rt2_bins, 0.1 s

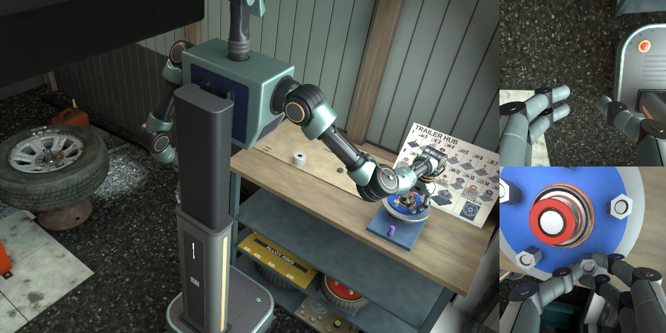R 418 -582 979, 1 0 -100, 30 -95 0, 0, tips 0 -7 143, 12 17 148, -12 2 144. L 104 330 659, -2 12 -99, -8 -99 -12, 30, tips 0 24 145, 12 -23 147, -12 -23 147. Base. Camera -889 -731 2028, 64 45 -62, 61 -79 6

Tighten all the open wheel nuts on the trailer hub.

0 128 128 128 127 127 114 255 128 128 128 128 128 128 128 128 128 128 128 128 128 128 128 195 128 128 128 128 128 128 128 128 128 128 128 128
